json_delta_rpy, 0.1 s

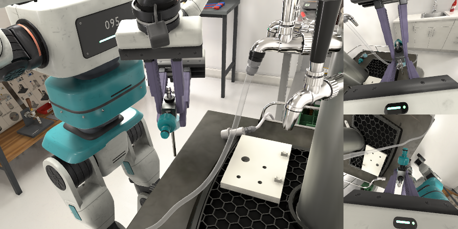R 417 -126 1128, -10 18 -98, -85 -52 -1, 26. L 414 -121 1093, 46 -77 -44, -86 -52 1, 32. Base. Camera 729 -500 1417, -54 65 -54, 80 60 -7

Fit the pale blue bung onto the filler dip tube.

{"right": {"grip": 0.00}, "left": {"position": {"x": 0.0, "y": -0.1, "z": 0.3}, "grip": 0.00}}
